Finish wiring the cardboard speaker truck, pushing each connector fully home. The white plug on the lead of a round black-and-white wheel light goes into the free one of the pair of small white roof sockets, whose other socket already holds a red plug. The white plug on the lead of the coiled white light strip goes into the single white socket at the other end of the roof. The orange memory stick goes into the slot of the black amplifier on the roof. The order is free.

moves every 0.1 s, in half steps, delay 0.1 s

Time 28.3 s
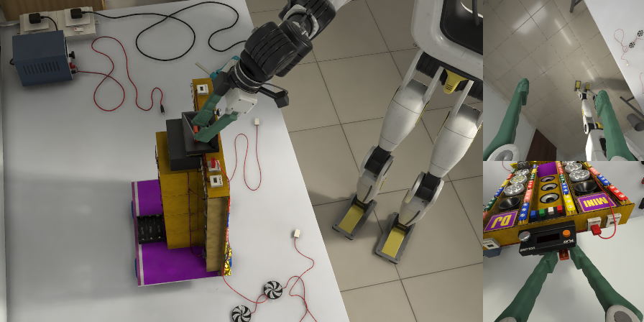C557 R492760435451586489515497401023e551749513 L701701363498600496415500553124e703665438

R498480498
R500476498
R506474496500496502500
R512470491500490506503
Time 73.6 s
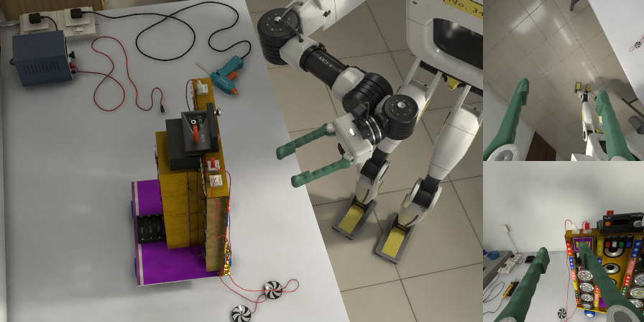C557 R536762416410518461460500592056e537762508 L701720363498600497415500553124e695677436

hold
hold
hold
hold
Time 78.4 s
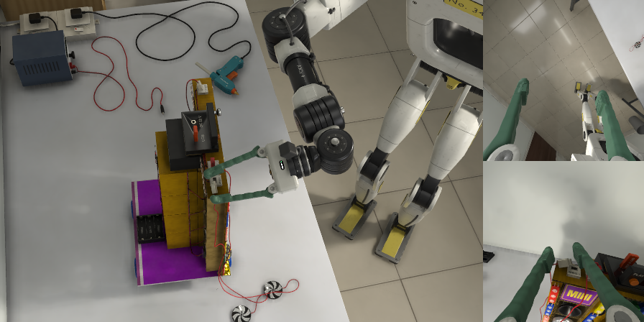C557 R497764404405522478471463589035e539758504 L701720363498600497415500553124e695677436

hold
hold
hold
hold
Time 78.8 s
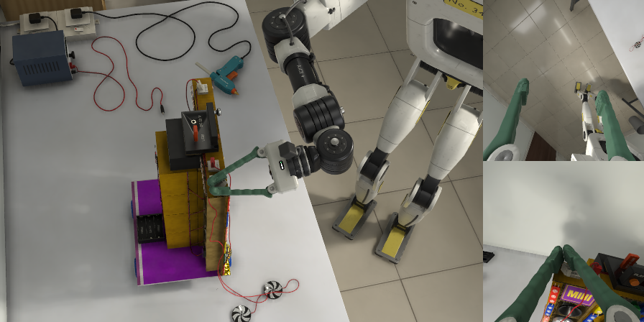C557 R497764404405522478471463589000e539758504 L701720363498600497415500553124e695677436

hold
hold
hold
hold
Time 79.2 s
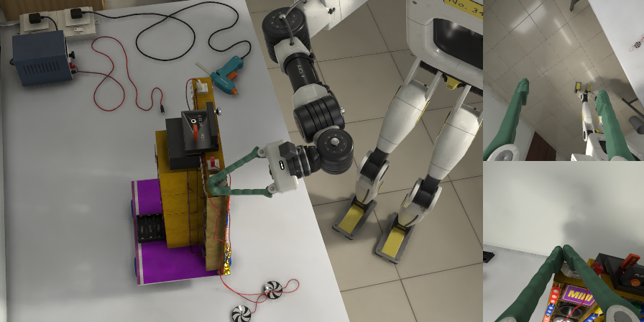C557 R497764404405522478471463589000e539758504 L701720363498600497415500553124e695677436

hold
hold
hold
hold
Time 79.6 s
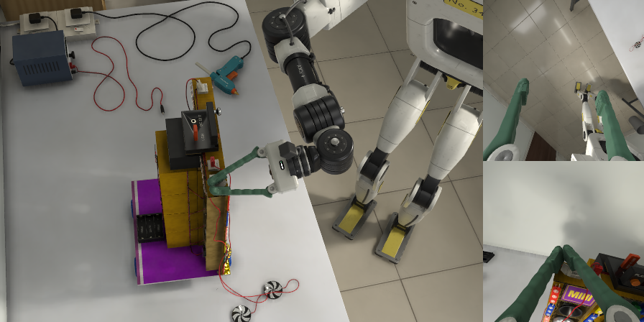C557 R497764404405522478471463589000e539758504 L701720363498600497415500553124e695677436

hold
hold
hold
hold
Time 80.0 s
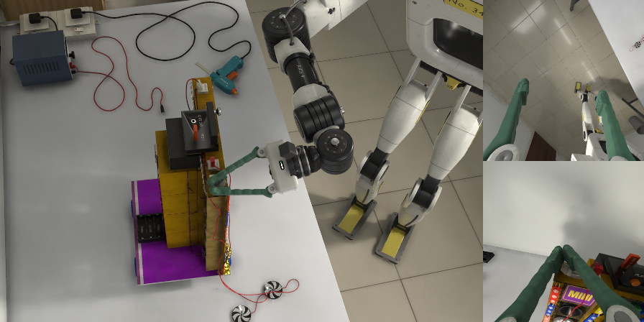C557 R497764404405522478471463589000e539758504 L701720363498600497415500553124e695677436

hold
hold
R502496500
R502490500500500498526
R504486500496500494500
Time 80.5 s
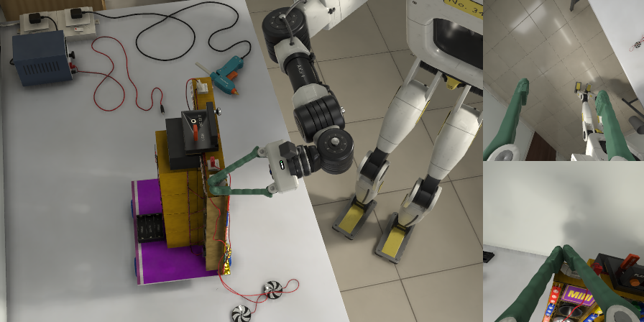C557 R497763404405522478471464589000e539758504 L701720363498600497415500553124e695677436

R508488502489498489500
R518492501483496485500
R522494503479496483500
R516498503485498487500
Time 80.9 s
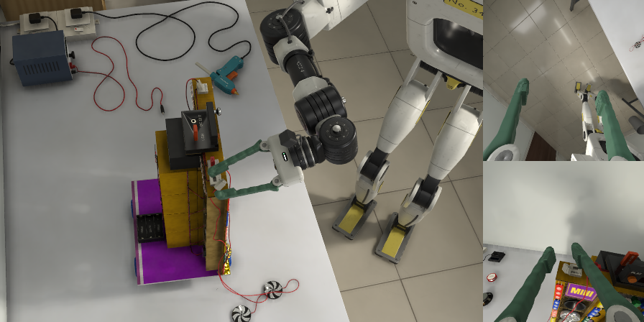C557 R500761404408529474467475591032e539759505 L701720363498600497415500553124e695677436

hold
hold
hold
hold
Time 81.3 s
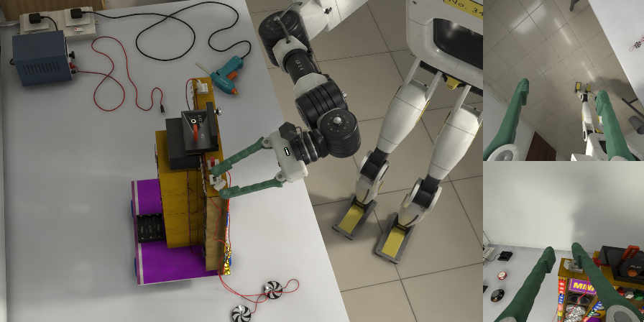C557 R501761404409532472465480592032e539762506 L701720363498600497415500553124e695677436

hold
hold
hold
hold
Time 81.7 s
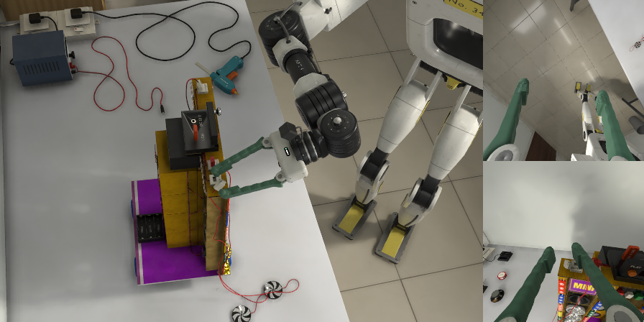C557 R501760404409532472465480592032e539762506 L701720363498600497415500553124e695677436

hold
hold
hold
hold
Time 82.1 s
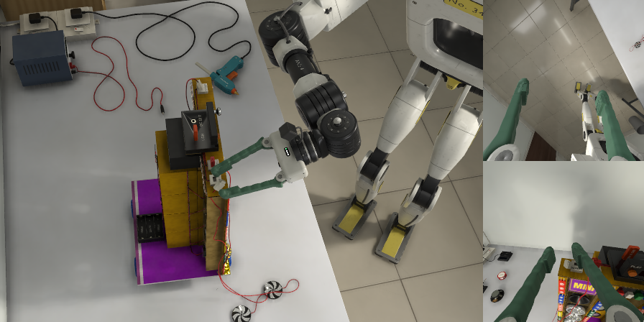C557 R501760404409532472465480592032e539762506 L701720363498600497415500553124e695677436

hold
R500500502492502494500
R498502506483504489497
R496502508479506485500
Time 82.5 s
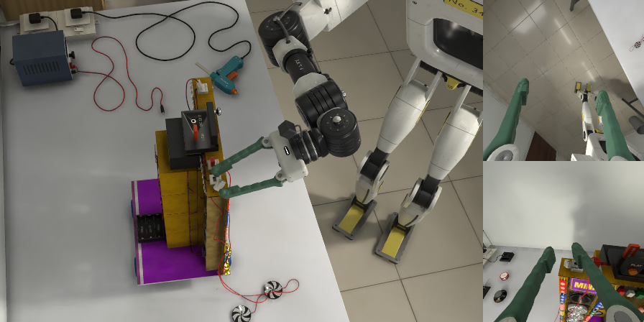C557 R501760405410533472466485593032e539762506 L701720363498600497415500553124e695677436

R497504510477506483495
R498506508477506483500
R500512506481504487497
R500512504490502493500
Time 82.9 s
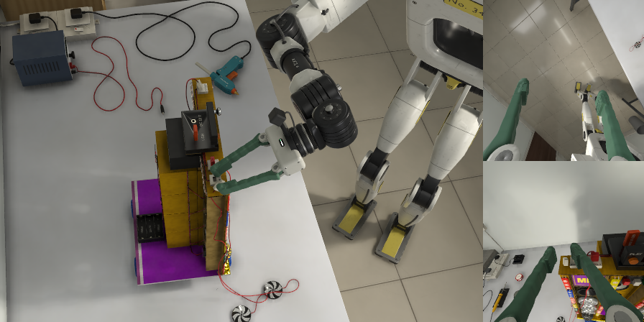C557 R501762407413539470469505595025e538766508 L701720363498600497415500553124e695677436

R500514502
hold
hold
hold
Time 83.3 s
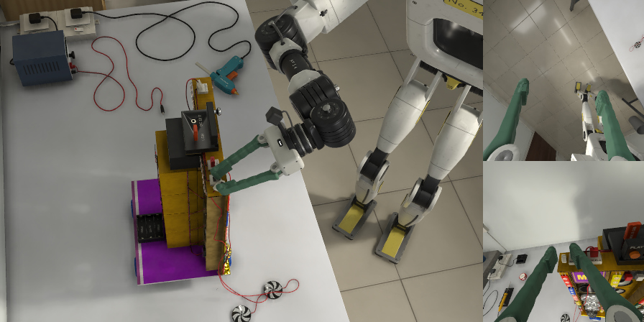C557 R501764407414540469469508595024e538768509 L701720363498600497415500553124e695677436

R500500500500502500476
hold
hold
hold
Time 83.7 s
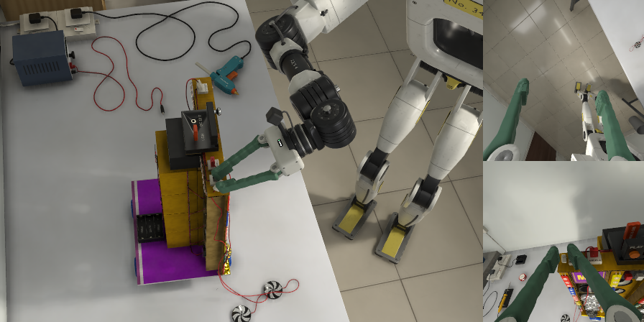C557 R501764407413540470470508595009e538768508 L701720363498600497415500553124e695677436

hold
hold
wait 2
R502494496
R501486490
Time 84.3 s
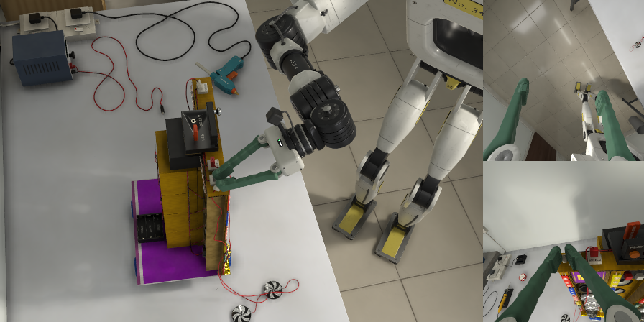C557 R501764407413540470470508595006e538768508 L701720363498600497415500553124e695677436

R503482478
R506486466
R512490457
R516498455
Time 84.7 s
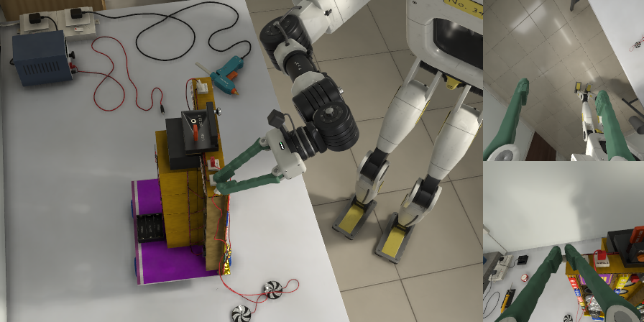C557 R502761402413540470471508595006e541764504 L701720363498600497415500553124e695677436

R520504455
R522506459
R518506469
R513504479
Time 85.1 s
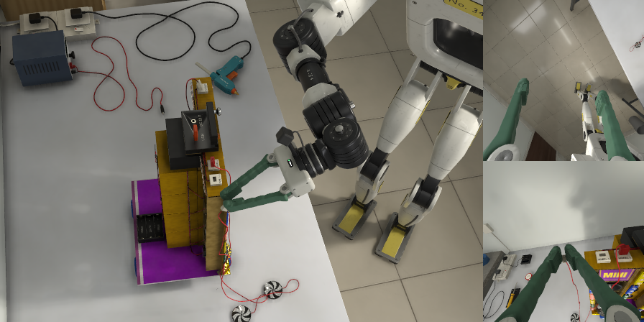C557 R506761393413540470471508595006e548759497 L701720363498600497415500553124e695677436

hold
R502502498
hold
hold
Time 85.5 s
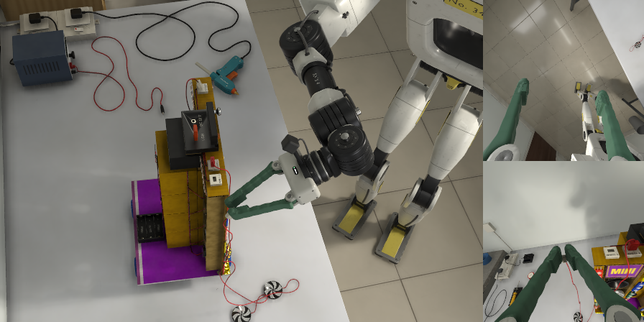C557 R507762390413540470470508595006e550759495 L701720363498600497415500553124e695677436

hold
hold
hold
hold
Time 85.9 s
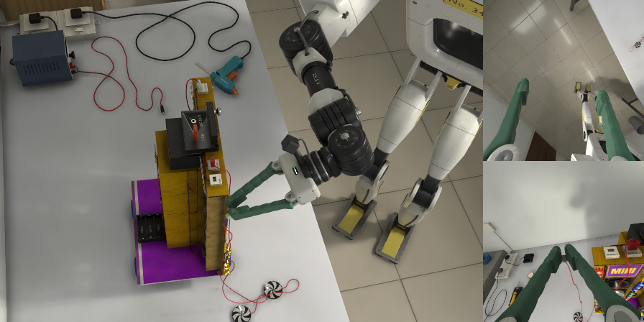C557 R507762390413540470470508595006e550759495 L701720363498600497415500553124e695677436

hold
hold
hold
hold
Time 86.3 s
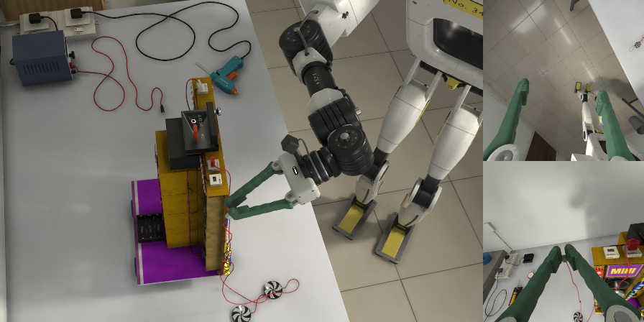C557 R507762390413540470470508595006e550759495 L701720363498600497415500553124e695677436

hold
hold
R512512505498500498500
R527528511494500494500
R549552521489502491500
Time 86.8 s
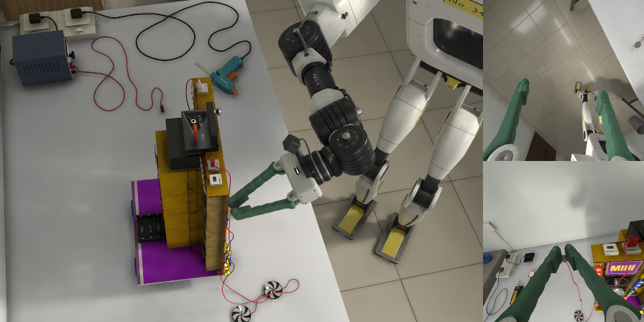C557 R509764391414541469470509595006e550759495 L701720363498600497415500553124e695677436

R566570531485504489500
R576586536483506487500
R576592536483506485500
R564598537483506483500
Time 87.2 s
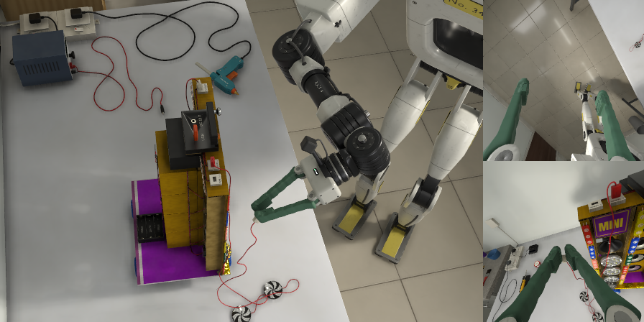C557 R523779398417544466474523594006e548771500 L701720363498600497415500553124e695677436

R550606535481506481500
R532614536479506481500e486554541
R522620537477506479500e484550545
R516622537477506479500e485552549
